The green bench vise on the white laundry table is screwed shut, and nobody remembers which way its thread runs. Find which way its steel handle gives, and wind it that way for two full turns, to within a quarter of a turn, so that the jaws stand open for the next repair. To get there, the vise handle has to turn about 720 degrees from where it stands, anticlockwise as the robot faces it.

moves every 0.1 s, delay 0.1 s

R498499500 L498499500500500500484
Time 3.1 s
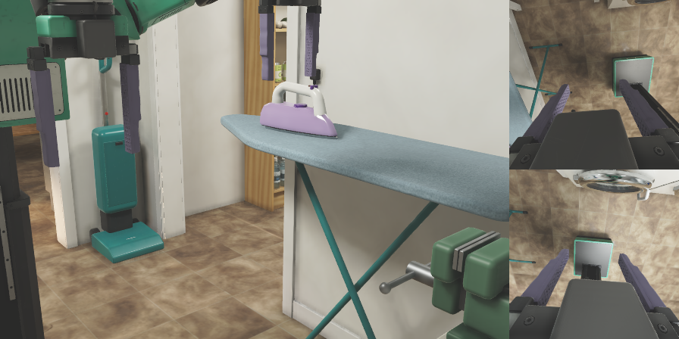C515 R455534394500600500422500437080e383489383 L513521467500600500422500437080e476478530

L501503496498500498500
L505509490494500495468
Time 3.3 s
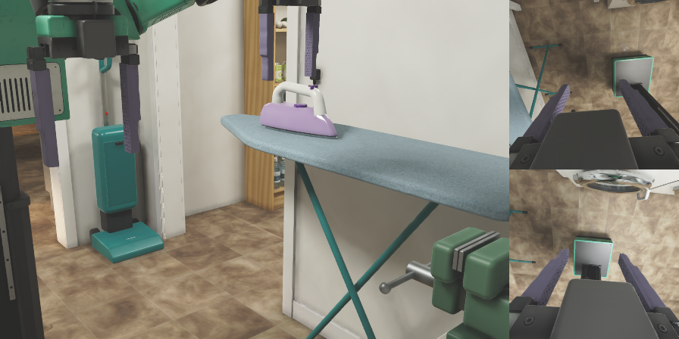C515 R455534394499600500422500437080e383489383 L513521467500600500422500437073e476478530

L509515483490500491500
L513520478487500489484
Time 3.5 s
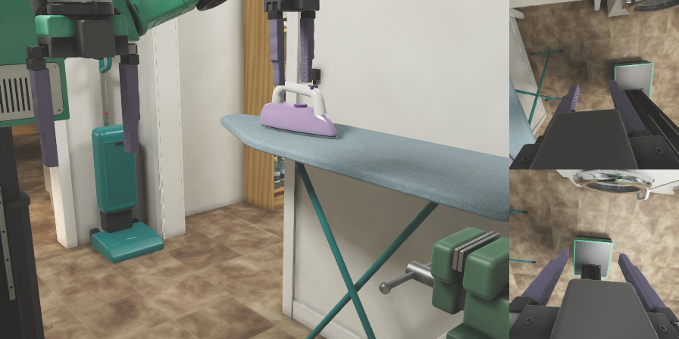C515 R455534394500600500422500437080e383489383 L515523464505600494422500437048e476481531

L513521476486500488500e514560501
L510519476487500489500e513578491
